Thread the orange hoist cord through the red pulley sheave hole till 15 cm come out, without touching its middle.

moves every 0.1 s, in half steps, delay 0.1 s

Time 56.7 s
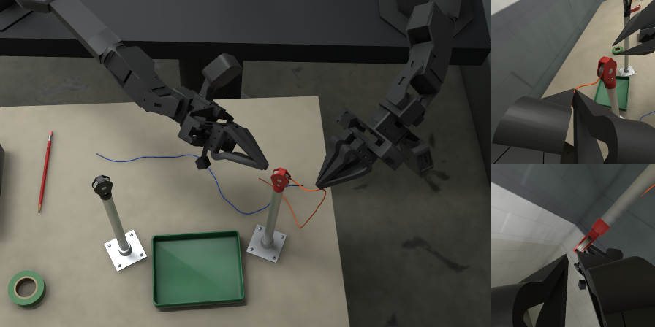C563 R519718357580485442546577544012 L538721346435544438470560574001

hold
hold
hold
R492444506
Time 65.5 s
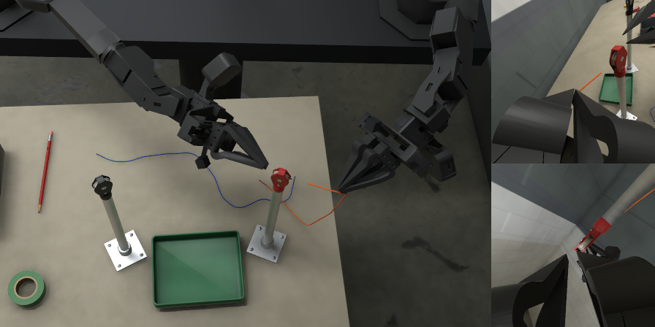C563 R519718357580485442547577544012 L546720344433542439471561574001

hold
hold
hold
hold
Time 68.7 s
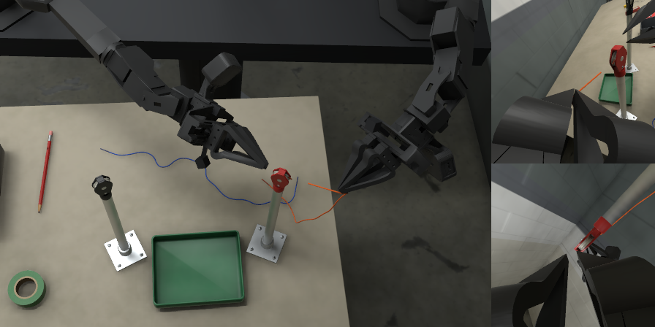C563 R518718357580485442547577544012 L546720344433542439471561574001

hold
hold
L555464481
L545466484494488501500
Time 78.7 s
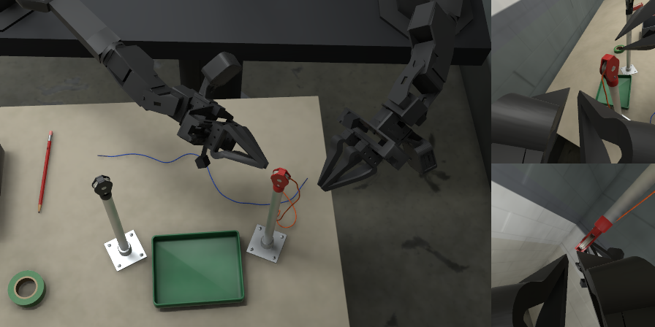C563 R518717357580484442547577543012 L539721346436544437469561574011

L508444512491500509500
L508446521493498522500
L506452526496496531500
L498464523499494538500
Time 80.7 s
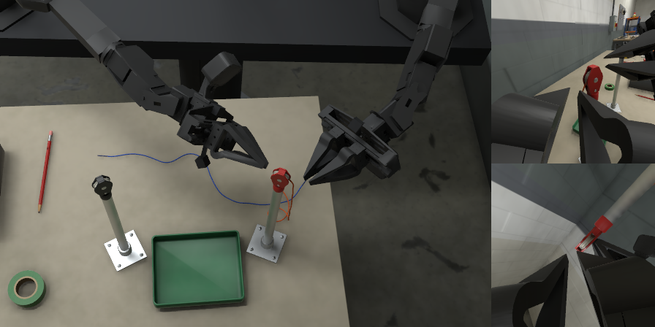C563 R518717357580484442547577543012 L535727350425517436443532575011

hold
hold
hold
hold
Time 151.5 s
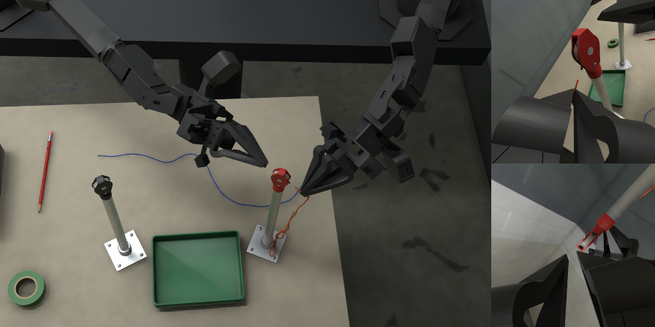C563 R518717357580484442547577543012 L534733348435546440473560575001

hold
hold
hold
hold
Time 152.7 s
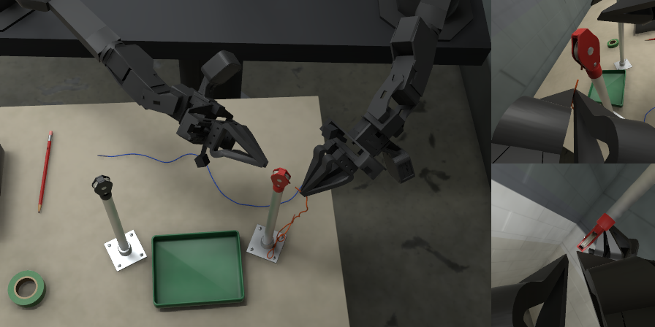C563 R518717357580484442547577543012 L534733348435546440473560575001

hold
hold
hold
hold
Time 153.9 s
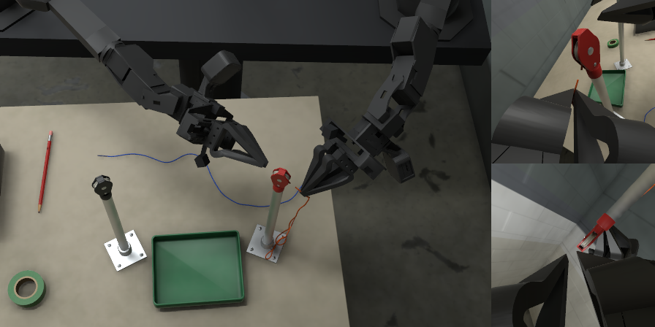C563 R518717357580484442547577543012 L534733348435546440473560575001

hold
hold
hold
hold
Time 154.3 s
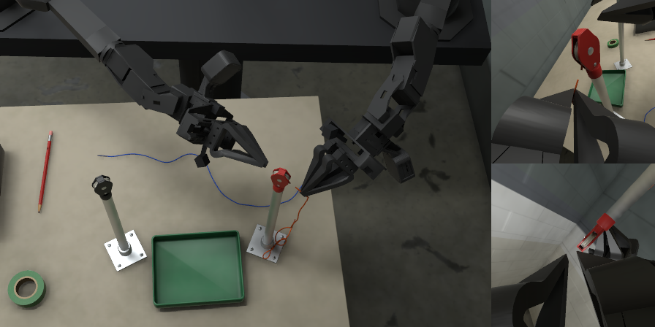C563 R518717357580484442547577543012 L534733348435546440473560575001

hold
hold
hold
hold
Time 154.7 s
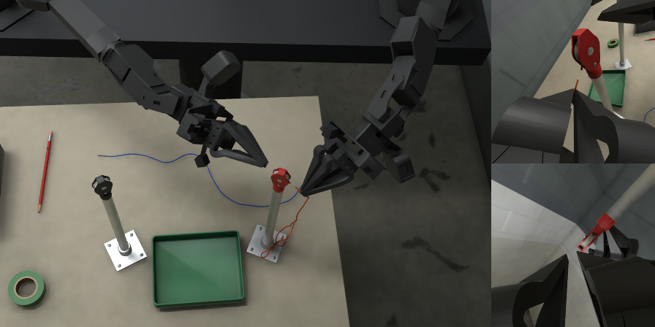C563 R518717357580484442547577543012 L534733348435546440473560575001

hold
hold
hold
hold
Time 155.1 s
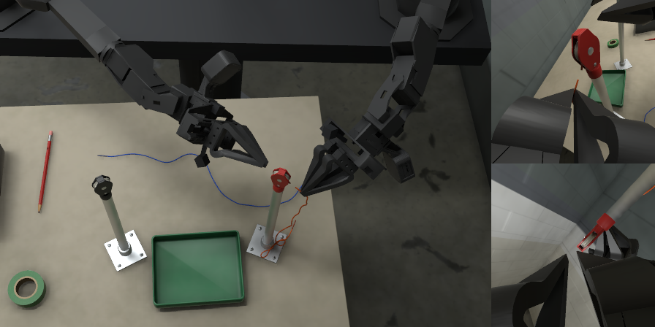C563 R518717357580484442547577543012 L534733348435546440473560575001

hold
hold
hold
hold
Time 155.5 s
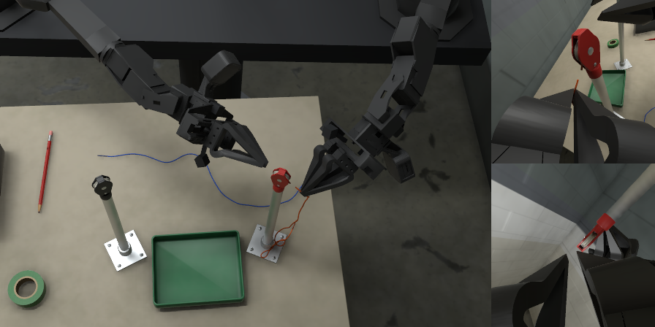C563 R518717357580484442547577543012 L534733348435546440473560575001

hold
hold
hold
hold
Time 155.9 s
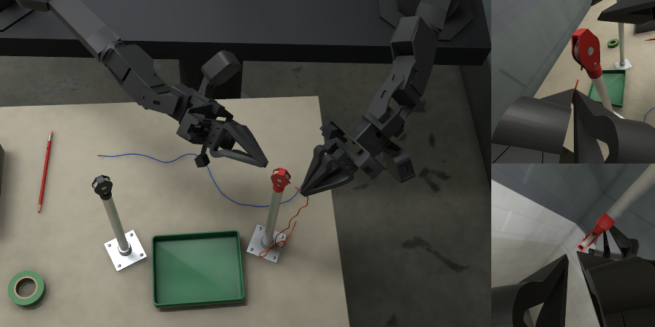C563 R518717357580484442547577543012 L534733348435546440473560575001

hold
hold
hold
hold
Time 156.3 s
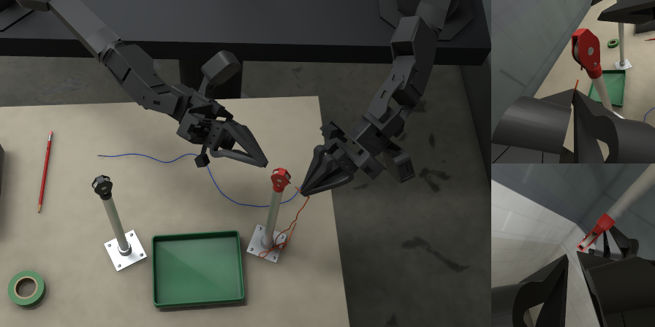C563 R518717357580484442547577543012 L534733348435546440473560575001

hold
hold
hold
hold
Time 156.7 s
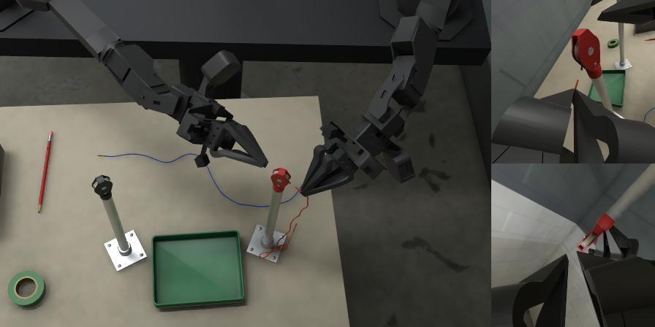C563 R518717357580484442547577543012 L534733348435546440473560575001

hold
hold
hold
hold
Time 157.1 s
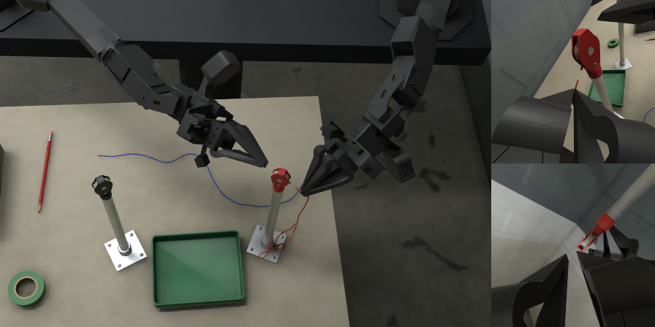C563 R518717357580484442547577543012 L534733348435546440473560575001

hold
hold
hold
hold
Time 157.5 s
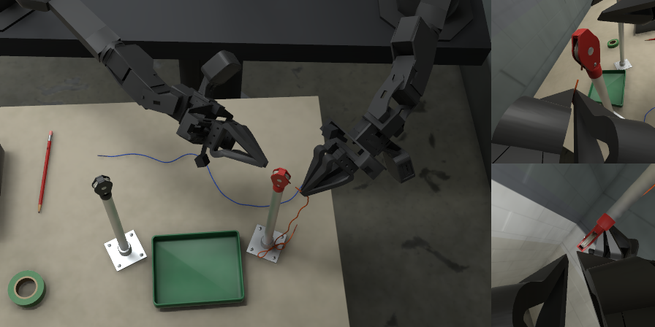C563 R518717357580484442547577543012 L534733348435546440473560575001

hold
hold
hold
hold
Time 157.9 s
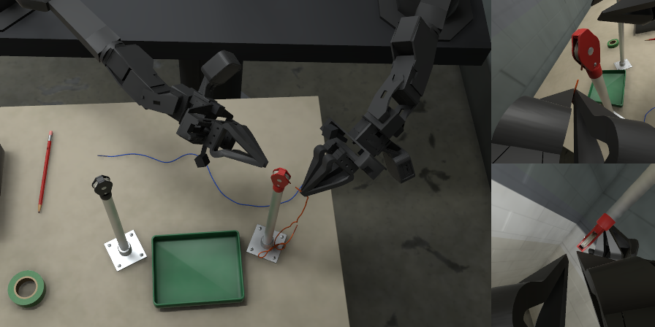C563 R518717357580484442547577543012 L534733348435546440473560575001

hold
hold
hold
hold
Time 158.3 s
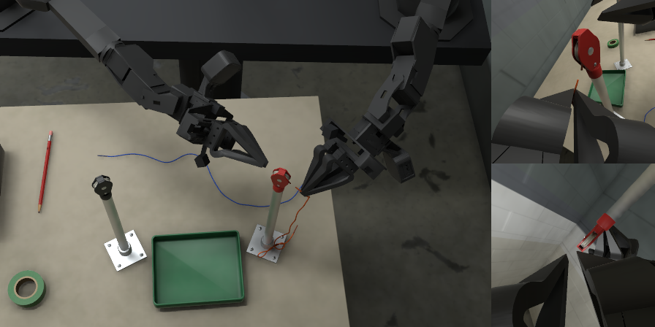C563 R518717357580484442547577543012 L534733348435546440473560575001

hold
hold
hold
hold
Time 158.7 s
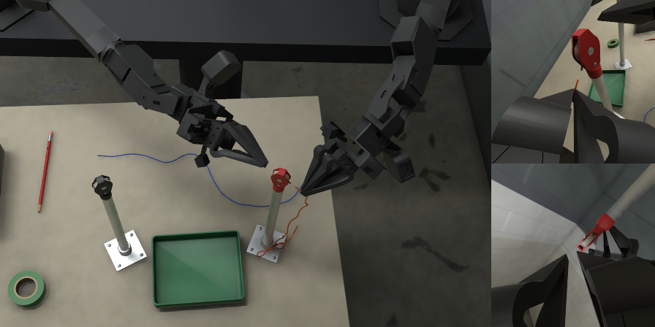C563 R518717357580484442547577543012 L534733348435546440473560575001

hold
hold
hold
hold
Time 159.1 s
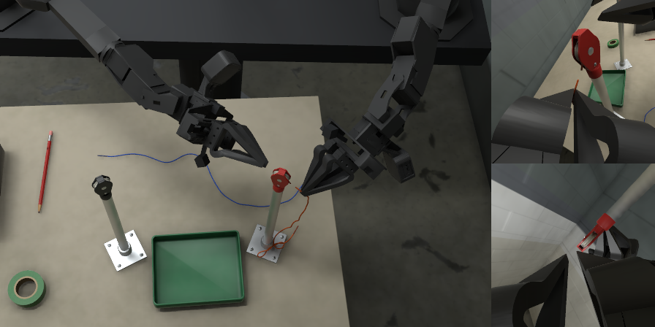C563 R518717357580484442547577543012 L534733348435546440473560575001

hold
hold
hold
hold
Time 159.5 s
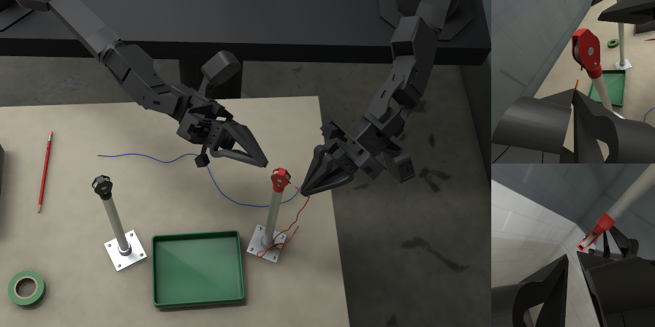C563 R518717357580484442547577543012 L534733348435546440473560575001

hold
hold
hold
hold
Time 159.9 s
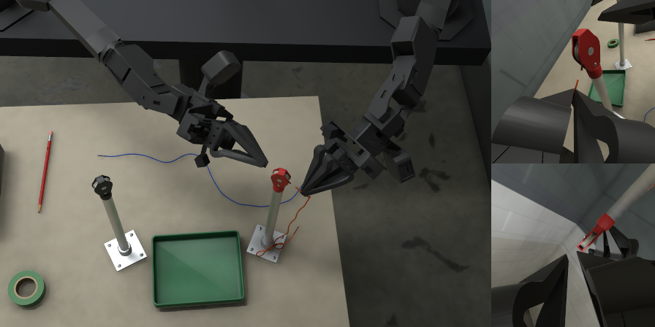C563 R518717357580484442547577543012 L534733348435546440473560575001

hold
hold
hold
hold
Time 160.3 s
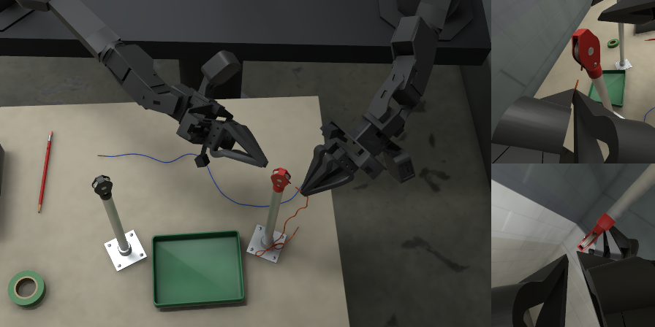C563 R518717357580484442547577543012 L534733348435546440473560575001

hold
hold
hold
hold
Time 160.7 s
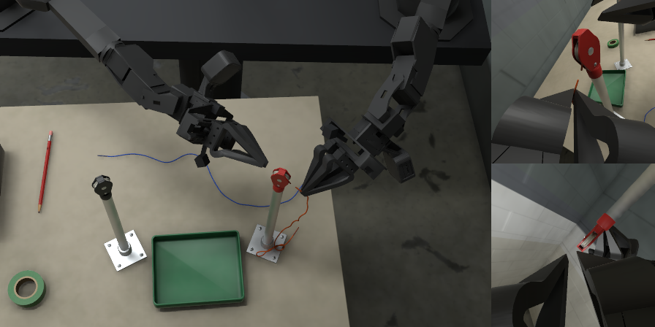C563 R518717357580484442547577543012 L534733348435546440473560575001

hold
hold
hold
hold
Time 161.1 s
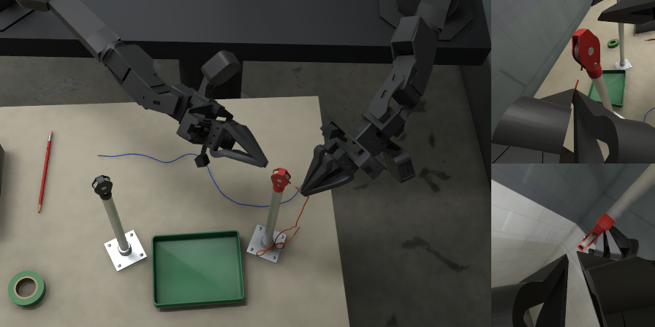C563 R518717357580484442547577543012 L534733348435546440473560575001

hold
hold
hold
hold
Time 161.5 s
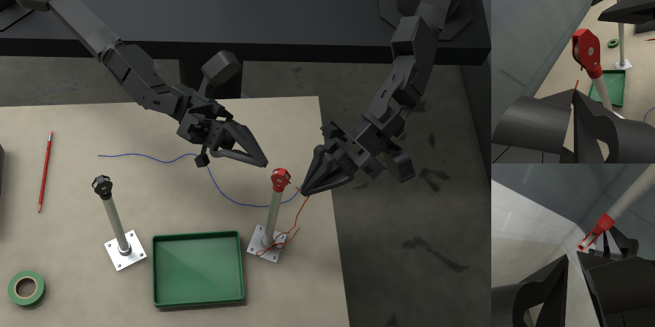C563 R518717357580484442547577543012 L534733348435546440473560575001

hold
hold
hold
hold
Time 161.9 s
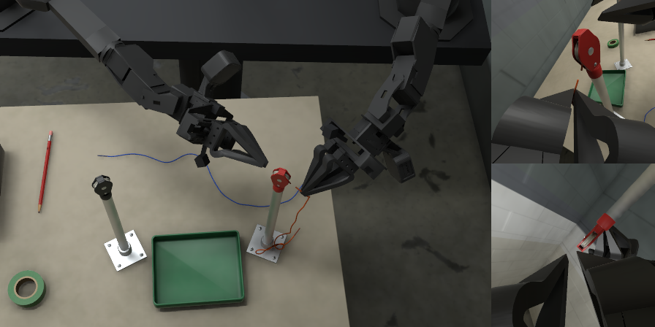C563 R518717357580484442547577543012 L534733348435546440473560575001

hold
hold
hold
hold
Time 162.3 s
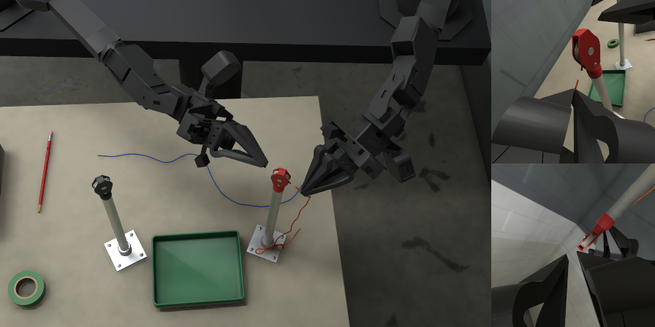C563 R518717357580484442547577543012 L534733348435546440473560575001

hold
hold
hold
hold
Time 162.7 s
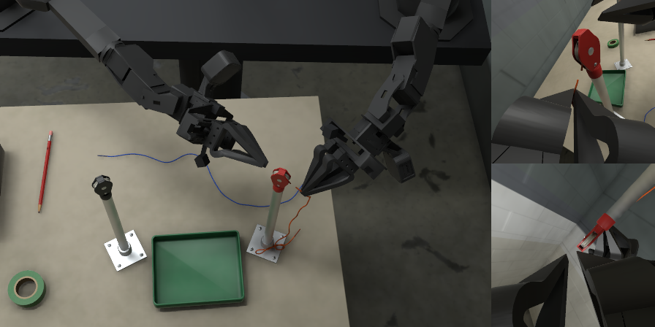C563 R518717357580484442547577543012 L534733348435546440473560575001

hold
hold
hold
hold
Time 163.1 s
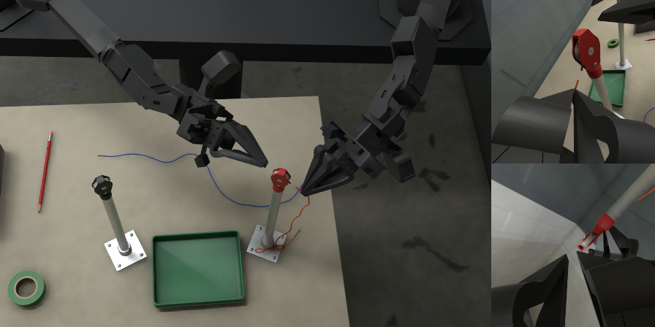C563 R518717357580484442547577543012 L534733348435546440473560575001

hold
hold
hold
hold
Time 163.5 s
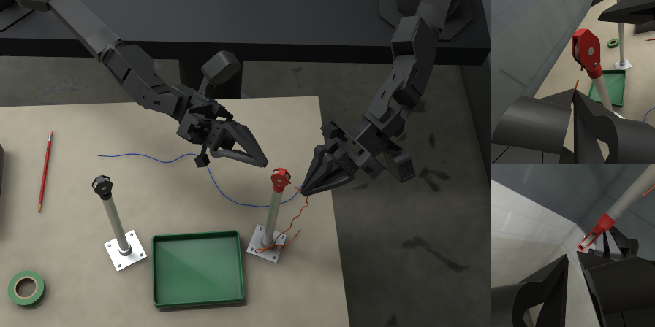C563 R518717357580484442547577543012 L534733348435546440473560575001

hold
hold
hold
hold
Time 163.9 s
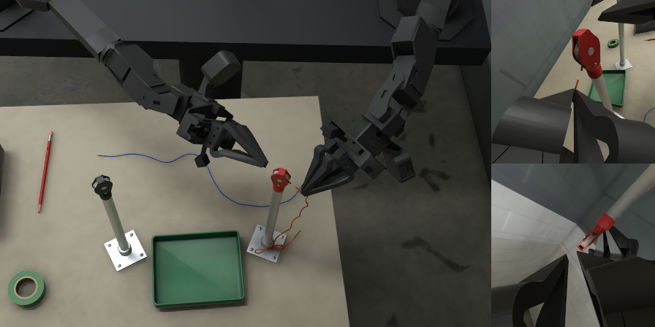C563 R518717357580484442547577543012 L534733348435546440473560575001

hold
hold
hold
hold
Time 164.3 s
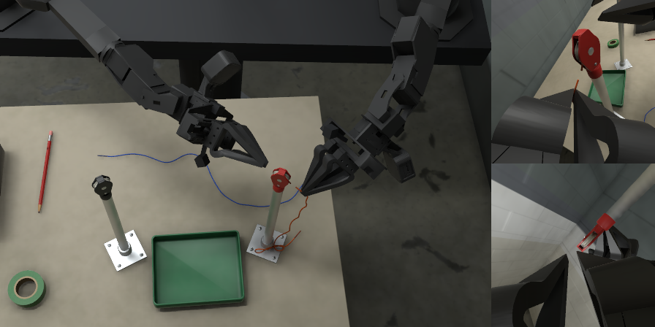C563 R518717357580484442547577543012 L534733348435546440473560575001

hold
hold
hold
hold
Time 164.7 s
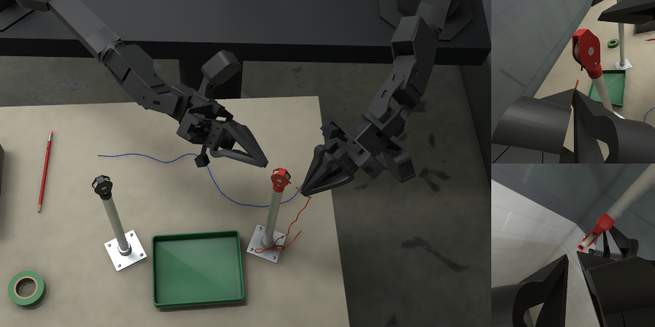C563 R518717357580484442547577543012 L534733348435546440473560575001

hold
hold
hold
hold
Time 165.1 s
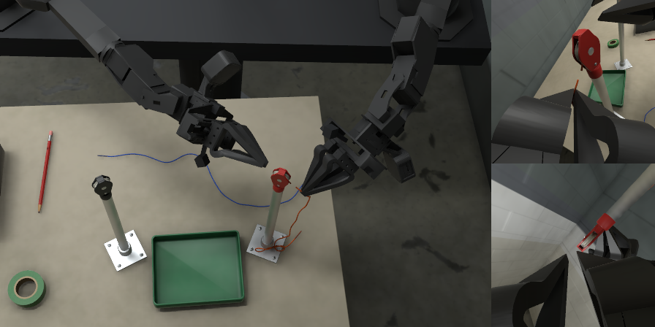C563 R518717357580484442547577543012 L534733348435546440473560575001

hold
hold
hold
hold
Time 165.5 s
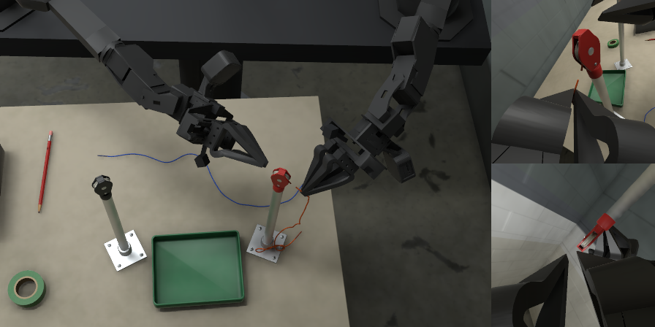C563 R518717357580484442547577543012 L534733348435546440473560575001

hold
hold
hold
hold
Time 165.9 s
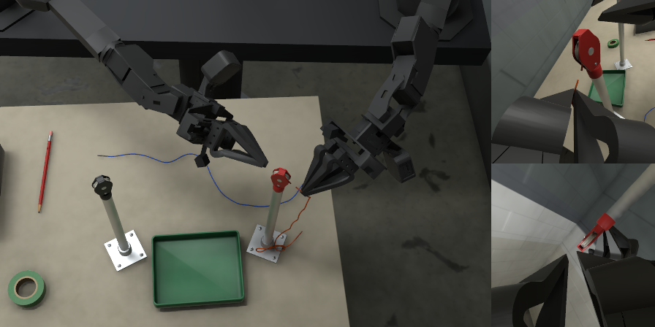C563 R518717357580484442547577543012 L534733348435546440473560575001

hold
hold
hold
hold
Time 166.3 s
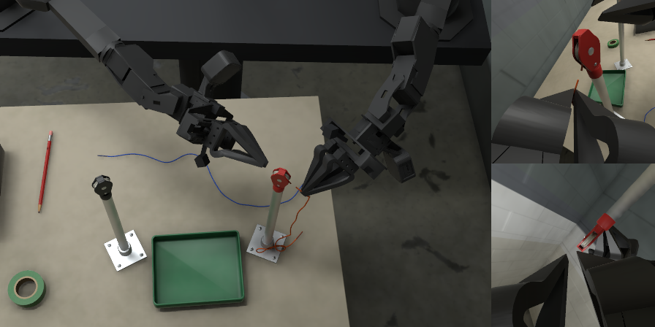C563 R518717357580484442547577543012 L534733348435546440473560575001

hold
hold
hold
hold
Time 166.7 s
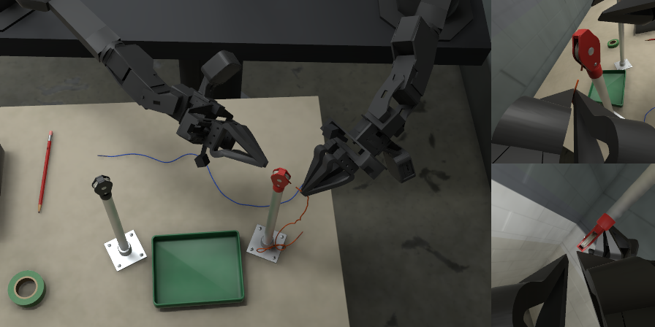C563 R518717357580484442547577543012 L534733348435546440473560575001

hold
hold
hold
hold
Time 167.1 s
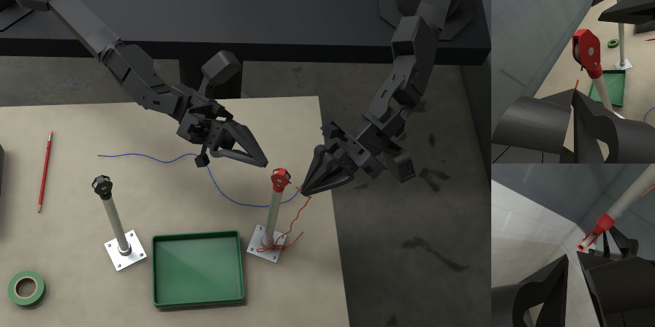C563 R518717357580484442547577543012 L534733348435546439473560575001

hold
hold
hold
hold
